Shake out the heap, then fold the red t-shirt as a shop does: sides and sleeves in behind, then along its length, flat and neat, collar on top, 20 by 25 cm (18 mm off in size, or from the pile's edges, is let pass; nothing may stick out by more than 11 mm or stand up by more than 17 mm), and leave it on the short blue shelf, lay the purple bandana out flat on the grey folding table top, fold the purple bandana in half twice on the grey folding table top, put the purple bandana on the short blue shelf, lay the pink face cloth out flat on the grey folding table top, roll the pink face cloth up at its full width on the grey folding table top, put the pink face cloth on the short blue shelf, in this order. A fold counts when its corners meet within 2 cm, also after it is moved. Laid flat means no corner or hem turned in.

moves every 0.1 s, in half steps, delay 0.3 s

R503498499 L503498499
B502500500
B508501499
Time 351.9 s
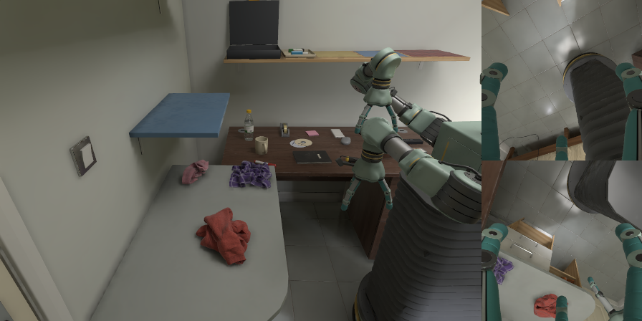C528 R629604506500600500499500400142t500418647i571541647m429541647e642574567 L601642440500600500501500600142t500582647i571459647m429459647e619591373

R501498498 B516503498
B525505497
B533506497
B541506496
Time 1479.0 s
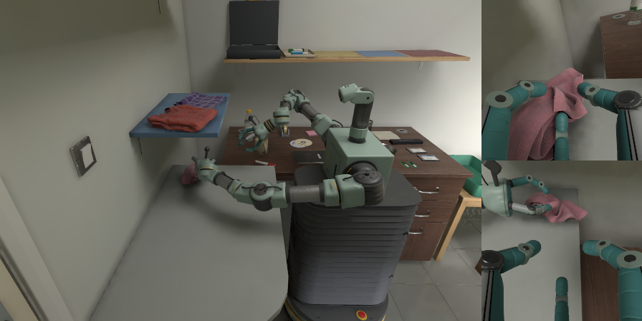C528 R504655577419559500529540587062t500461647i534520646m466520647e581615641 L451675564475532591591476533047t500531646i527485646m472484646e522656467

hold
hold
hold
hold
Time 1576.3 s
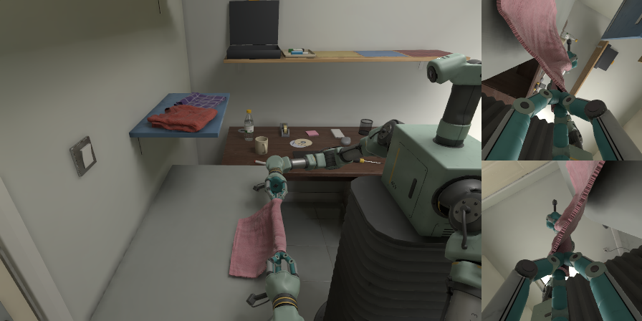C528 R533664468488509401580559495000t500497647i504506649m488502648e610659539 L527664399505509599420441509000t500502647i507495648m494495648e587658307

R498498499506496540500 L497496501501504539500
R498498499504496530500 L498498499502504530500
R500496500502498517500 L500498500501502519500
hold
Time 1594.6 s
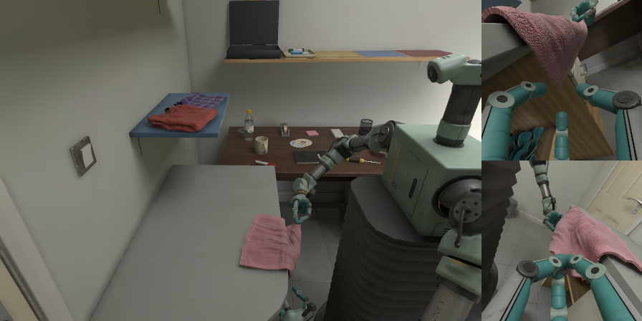C528 R561700479475509404403500525000t500500645i502509649m489500648e628649551 L538719412491500600600500509044t500530646i526485647m474485647e585670324

L495492518
L497494514
hold
hold
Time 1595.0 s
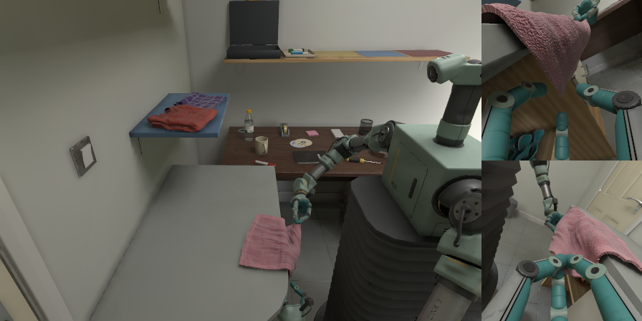C528 R561700479475509404403500525000t500500645i502509649m489500648e628649551 L537718416491500600600500509044t500530646i526485647m474485647e584670325

hold
hold
hold
L502496501t500499500i497502499m503502499
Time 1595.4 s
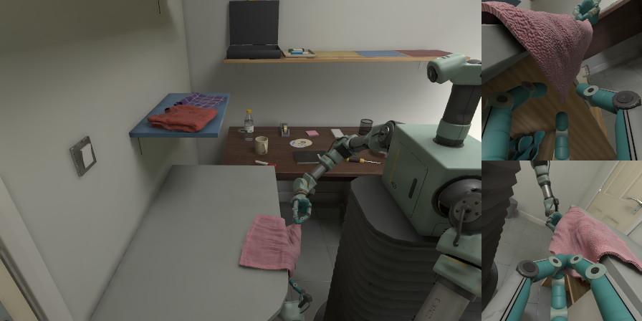C528 R561700479475509404403500525000t500500645i502509649m489500648e628649551 L536718418491500600600500509044t500530646i526485647m474485647e583671326

L503496504t500495498i492505497m508504497
L502496508t500499500i497502499m503502499
L505496512t500496499i494503498m506503498
L504496514t500501501i503498501m497498501
L506494515t500501501
L504494514i504498502m496498502
Li502499501
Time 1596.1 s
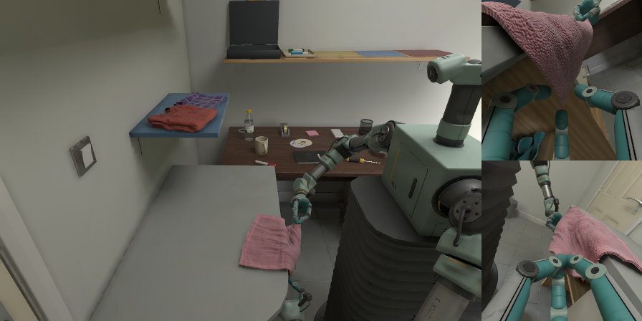C528 R561700479475509404403500525000t500500645i502509649m489500648e628649551 L537717419491500600600500509035t500527646i521488645m479488645e583671327

L502498505
L502498501
hold
hold
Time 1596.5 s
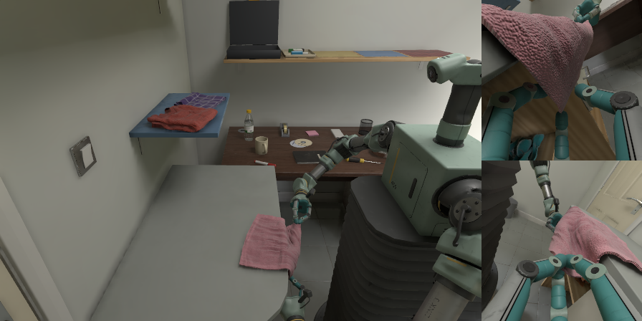C528 R561700479475509404403500525000t500500645i502509649m489500648e628649551 L537717421491500600600500509039t500528646i524486647m476486647e583671327

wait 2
L502496496501500498500t500496500i497502500m504502500
Lt500495500i496502500m505503500
L505496496t500495500i496502500m505503500
L505496496t500495500i496502500m505503500
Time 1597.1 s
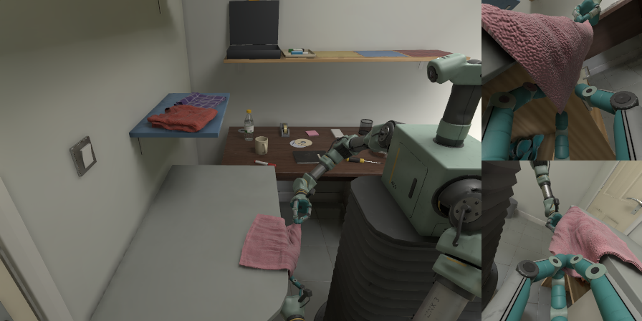C528 R561700479475509404403500525000t500500645i502509649m489500648e628649551 L537717422491500600600500509039t500528647i524486647m476486647e583671327

L506496494t500495500i496503500m505503500
L506494494t500495500i496503500m505503500
Lt500495500i496503500m505503500
L505494496t500495500i495502500m505503500
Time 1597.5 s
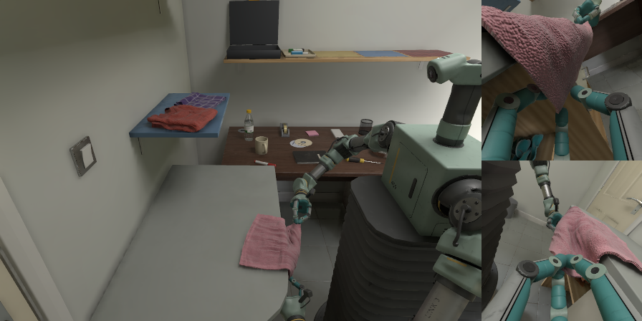C528 R561700479475509404403500525000t500500645i502509649m489500648e628649551 L538717421491500600600499509028t500522647i520488647m481489647e583671327

Lt500495500i495502500m505503500
Lt500495500i495502500m505503500
Lt500495500i495503500m505503499
L501498498t500495500i495503500m506503499
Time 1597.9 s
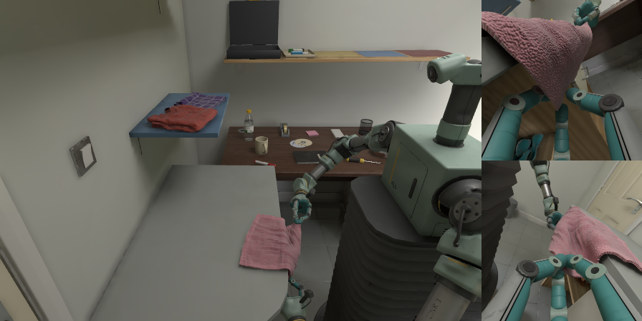C528 R561700479475509404403500525000t500500645i502509649m489500648e628649551 L538716421491500600600499509014t500515647i514492647m487493647e584671326

Lt500495500i495503500m505503500
Lt500495500i494504500m505503500
Lt500493499i493504499m507504499
Lt500494499i497502498m508504498
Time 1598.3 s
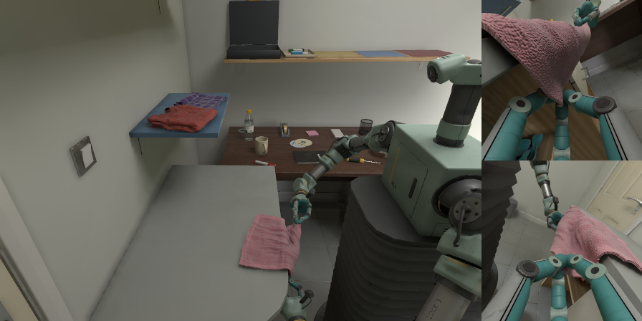C528 R561700479475509404403500525000t500500645i502509649m489500648e628649551 L538716420491500600600499509004t500510647i510494647m492495647e584671326

Lt500490495i488508493m512507493
Lt500484491i480513487m520511487
Lt500480488i474516482m524514481
Lm524514482
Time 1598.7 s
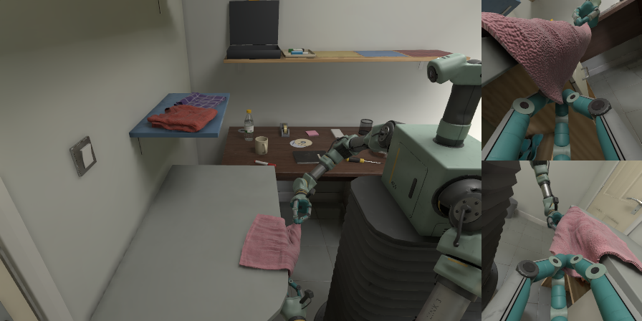C528 R561700479475509404403500525000t500500645i502509649m489500648e628649551 L538716420491500600600499509002t500508649i510493649m494496650e584671326

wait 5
R504494500501500503500 L513496498
R507492499502500505500 L524496497
R510488499502500508500 L542494493497500501500e530502473
R514486496503498511500 L555490491
R514482496504498514500 L561484488495500502500
R515480494505498516500 L560478487496500500500
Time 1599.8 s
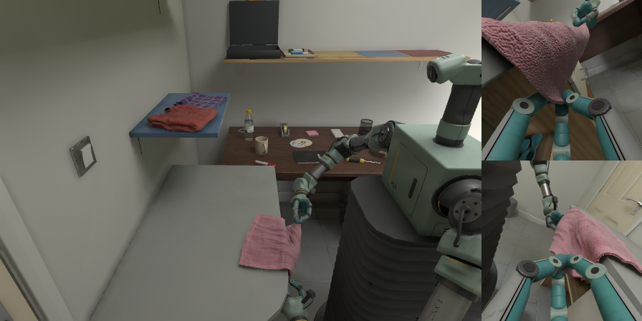C528 R561699479475509404403499525000t500500645i501509649m489500648e628649551 L540716420491500600600499509000t500507648i509494649m494497649e585671325

R513478493504498518500 L554468484496500500500
R511480492504496518500 L549460481496502500500
R509480491504496518500 L541452479
R507480492504496518500 L534446480497502501500
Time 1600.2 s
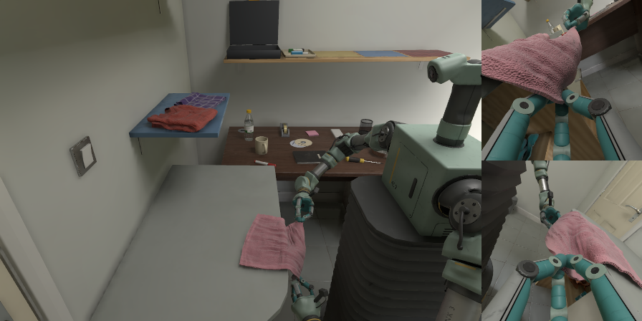C528 R564697478475509404404490524000t500500645i501509649m488500648e630647552 L550714418491503600600500509000t500507648i509494649m494497649e591670318

R507478492504496518500 L527442480498502499500
R504476493505496521500 L519438481498504499500
R502468492507496524500 L510436482498504499500
R500460491506494531500 L504436484
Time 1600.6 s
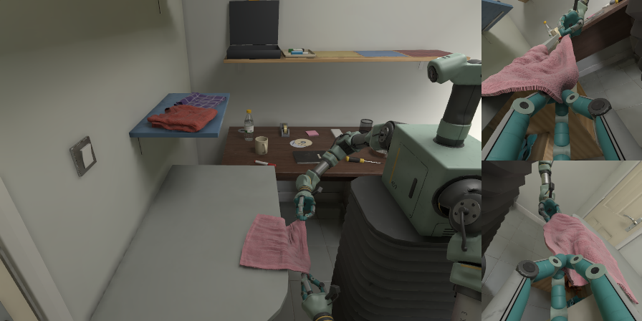C528 R565694477476509403404481522000t500500645i501509649m488500648e631645553 L556707416491505599600500509000t500507648i509494649m494497649e595665309

R496456491507494533500 L499434486500504500500
R496454491507494533500 L498434487500504500500
R493454492507494533500 L495434488499504502500
R492454493507494533500 L496434491499504502500
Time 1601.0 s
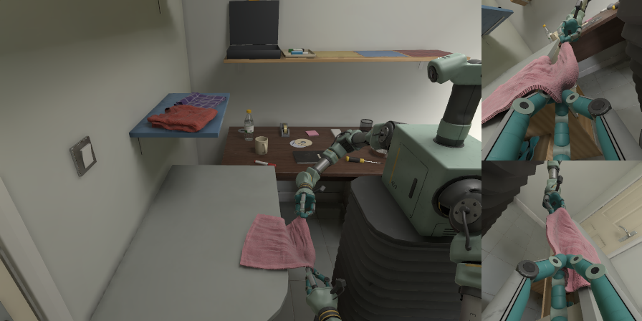C528 R565689476477509403408465518000t500500645i501509649m488500648e632643555 L558696412493507600600500507000t500507648i509494649m494497649e594658302

R489456494507494533500 L496434491
R489454494507494533500 L496434491500504500500
R488454493507494533500 L495434488498504499500
R489452492506492535500 L493434487
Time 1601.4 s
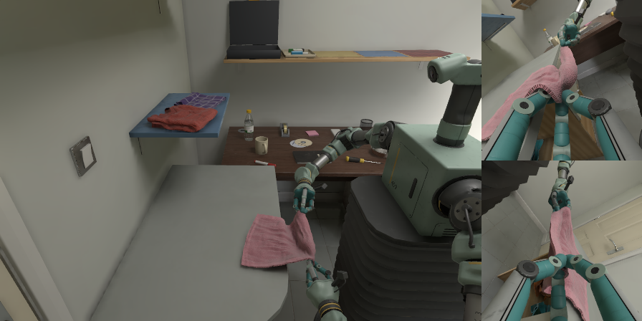C528 R564682475479509403415449514000t500500645i501509649m488500648e632641556 L557687411495507600600500505000t500507648i509494649m494497649e592651298

R487448491508494536500 L491434488500504500500
R484442491508494536500 L489436487
R482440490508494536500 L486436488
R481438489505494537500 L483438486500502500500
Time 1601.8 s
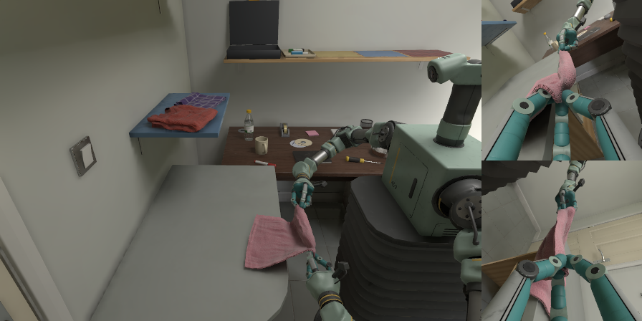C528 R561674474481509402428431508000t500500645i501509649m488500648e631638557 L556674409497508600600500503000t500507648i509494649m494497649e589643294

R479440489505494537500 L477438488500502500500
R476440489505494537500 L474440488500504500500
R475440491506494535500 L474440488
R475444491505496532500 L474444488
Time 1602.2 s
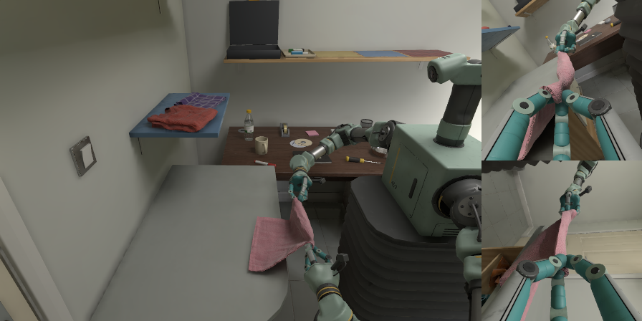C528 R559666472482509402441419503000t500500645i501509649m488500648e629636558 L554665407498508600600500502000t500507648i509494649m494497649e588636291

R483458493503496524500 L481460492
L491478495
hold
hold
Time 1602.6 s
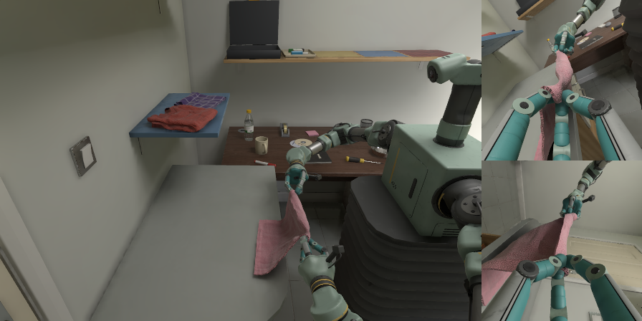C528 R554655471484509402461408498000t500500645i501509649m488500649e626635558 L549655405500508600600500500000t500507648i509494649m494497649e585629290

hold
R492480498502500513500 L490480497500502500500
R482462495505498523500 L481462494
R474446493505496532500 L471446491
R470442493505494532500 L471442491500502500500
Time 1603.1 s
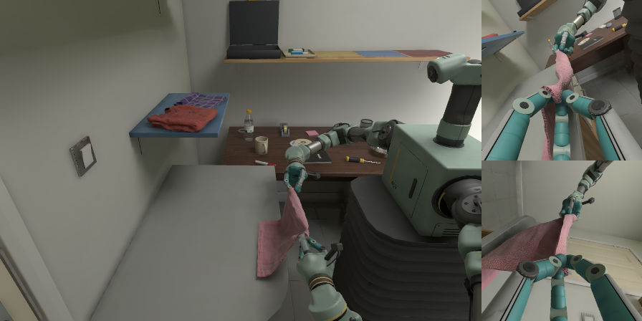C528 R553653470484508402465407498000t500500645i501509649m488500649e625635558 L548653405500508600600500500000t500507648i509494649m494497649e585628290

R469442494505494532500 L470440493500504500500
R469442494505494532500 L469442494
R469444494504494534500 L466444495502504501500
R464446494504494534500 L464448494
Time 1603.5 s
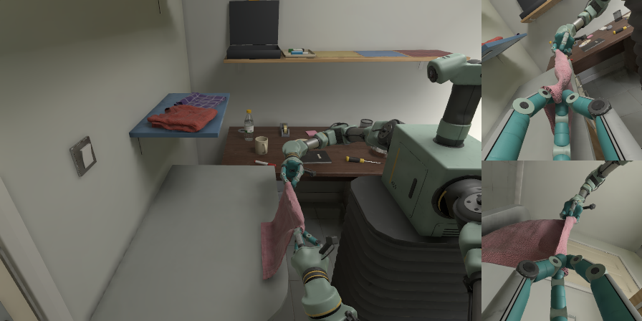C528 R548645469485509401481402494000t500500645i501509649m488500649e622635557 L543645404501508600600500499000t500507648i509494649m494497649e583623290

R456458497505494537500 L457458495502502501500
R449470497504494539500 L451470498500502500500
R444490502504494539500 L445490500e465506526
R443504503503496536500 L442506502
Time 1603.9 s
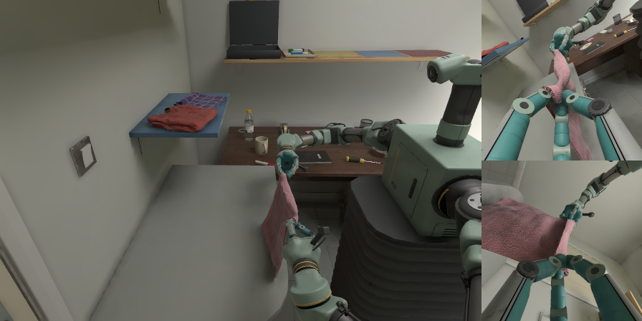C528 R542636468487509401501400491000t500500645i501509649m488500649e616635556 L537636403504508600600500496000t500507648i509494649m494497649e579619290

R443518503503498531500 L443518503
R446524503504498530500 L445524504
R448530504503498524500 L448530504501500503500
R451534505502498522500 L451534503
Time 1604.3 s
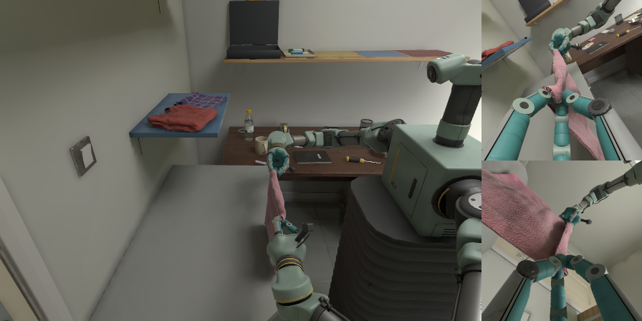C528 R533635469488508401523403489000t500500645i501509649m488500649e607638552 L527635403504508600600500496000t500507648i509494649m494497649e574618294

R454540505502500517500 L455540503500500504500
R457542504503500515500 L457542504
R460544503503500515500 L460544503500500504500
R460546503501498514500 L460546503500500504500
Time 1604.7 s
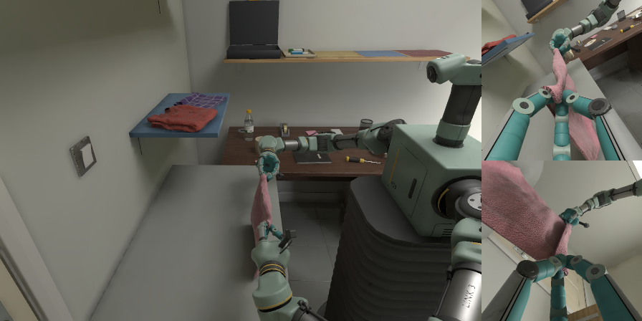C528 R525640469488508401535407488000t500500645i501509649m488500649e600641546 L519640404505508600600500495000t500507648i509494649m494497649e569622299

R460546503501498514500 L458544502500500504500
R458544502501500514500 L457544504499500506500
R458542502503500515500 L457544504499500506500
R458542502503500515500 L458542502501500507500
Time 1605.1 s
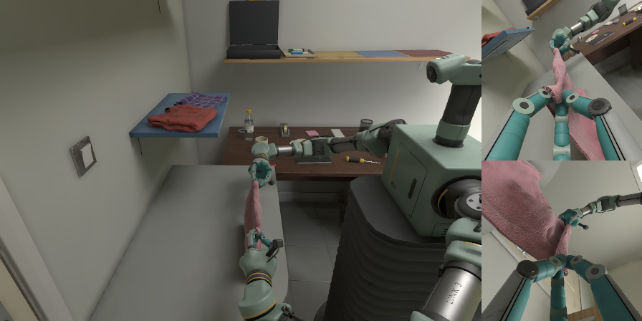C528 R517648470488509401543411487000t500500645i501509649m488500649e594644541 L512647404505508600600503495000t500507648i509494649m494497649e565626305

R457542504503498515500 L458542502501500507500
R458542502502500513500 L460540503501500507500
R464536503502500513500 L464536503499500506500
R474526502501500510500 L474526502
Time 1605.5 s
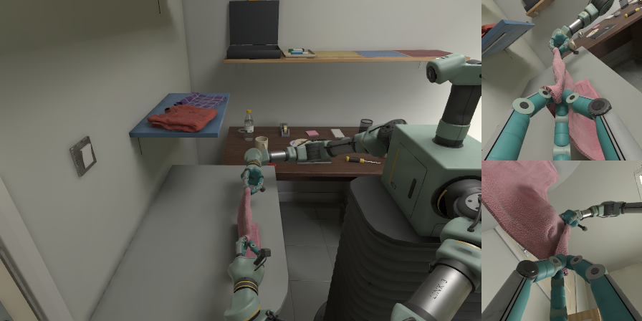C528 R510655471488508401551415487000t500500645i500510649m488500649e587646535 L504655405505508600600506495000t500507648i509494649m494497649e560630312

R486514501 L486514501500500504500
hold
hold
hold
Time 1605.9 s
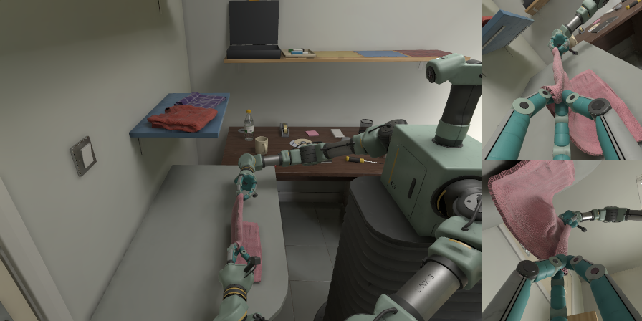C528 R503662472488508401557419486000t500500645i500510649m488500649e580646529 L497662406505508600599510494000t500507648i509494649m494497649e556634320

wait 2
R503496499501500507500 L503498499501500507500
R505496498503498515500 L505498498500502516500
R507496499504498527500 L507498499501502528500
R510496499504498534500 L508496498500504538500
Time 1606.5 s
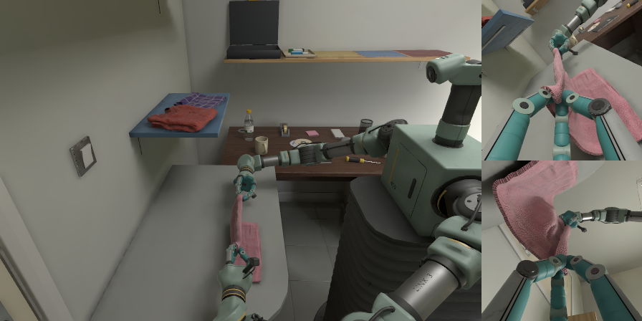C528 R502663472488509401558419486000t500500645i500510649m488500649e579646527 L496663406505508600599511494000t500507648i509494649m494497649e556634322

R510496499505496541500 L510498499501504544500
R510496499505496541500 L509496500502504547500
R510496499506496544500 L509498500502504547500
R510498499505496541500 L509498500502504547500
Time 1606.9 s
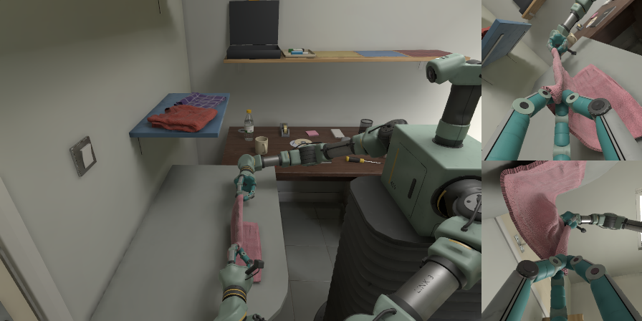C528 R502663471488509401569429485000t500500645i500510648m488500649e580646528 L497663405505509600596527493000t500507648i508494649m494497649e556635321

R510496499504496543500 L508496498502504547500
R509496500505496541500 L510498499502504547500
R510496499505496541500 L510496499502504547500
R510498499505498541500 L509498500502504547500
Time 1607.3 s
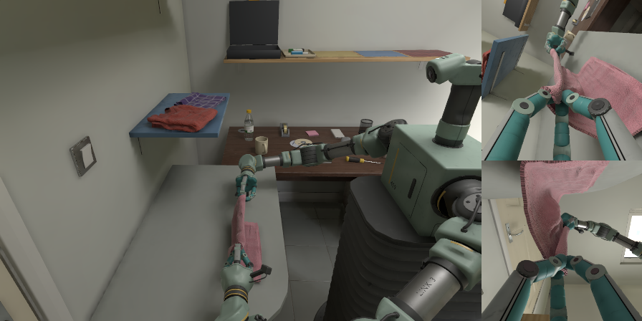C528 R503663471488509401583447485000t500500645i500510648m488499648e581647528 L498663405505508600587549492000t500507648i508494649m494497649e558636320

R510498499504498543500 L509496500502504547500
R509496500504496543500 L510496499502504547500
R509496500504496543500 L510496499502504547500
R510496499505496541500 L508498498502504547500
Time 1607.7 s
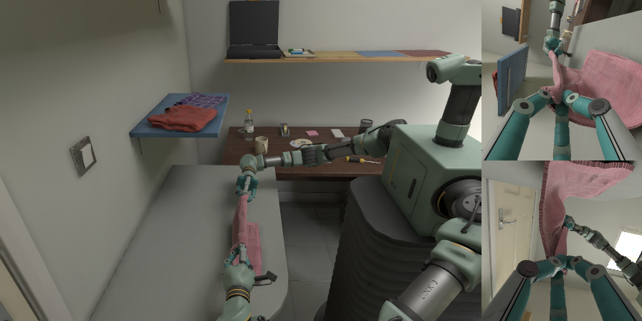C528 R505663471488509401595471486000t500500645i500510648m488499648e582648529 L499663405505509600568573491000t500507648i508493649m494497649e559638319

R510498499505496541500 L508498498502504547500
R510496499507496542500 L508498498502504547500
R510496499507496542500 L510496499502504547500
R510496499505496541500 L509496500502504547500
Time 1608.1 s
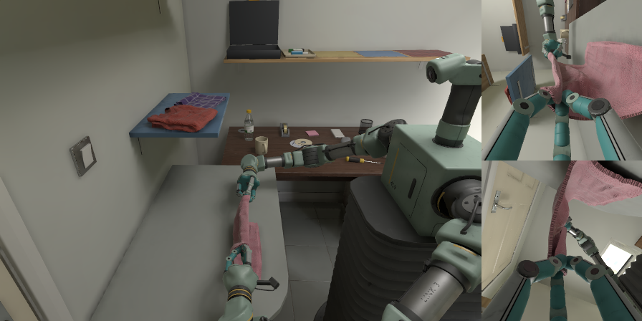C528 R506663471488508401599496488000t500500645i500510648m488499648e583649529 L500663405505508600545589490000t500507648i508493649m494497649e560640319

R509498500504496543500 L509496500502504547500
R509496500504496543500 L509498500502504547500
R508496498504496543500m531491479 L510498499502504547500
R510496499505498541500 L510498499502504547500
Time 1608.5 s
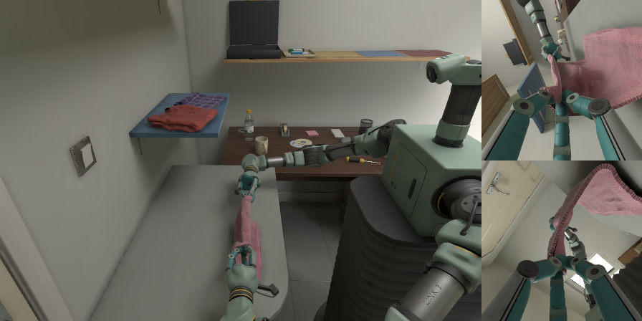C528 R507663471488509401597521490000t500500645i499510648m488498648e584650530 L501663405505509600519598491000t500507648i508493649m494497649e561641318

R510498499505498541500 L508496498502504547500
R509498500505496541500 L510496499502504547500
R507496499505496541500 L510496499500504546500
R507496499505496541500 L510496499501504544500
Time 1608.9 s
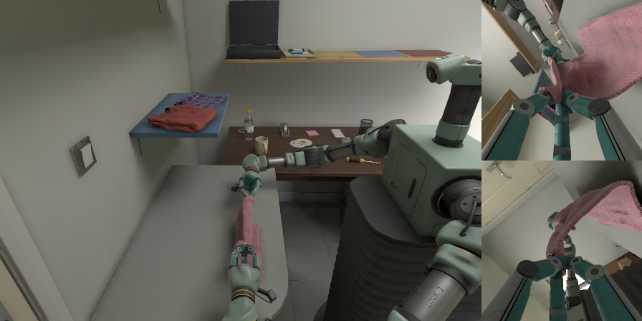C528 R508663471488509401589544493000t500500645i499510648m488498648e585651530 L502663405505508600492599492000t500507648i507493649m494497649e563643318

R507496499503498536500 L507496499502504538500
R507498499503498529500 L505498498502504530500
L504498500501502519500
R504498500
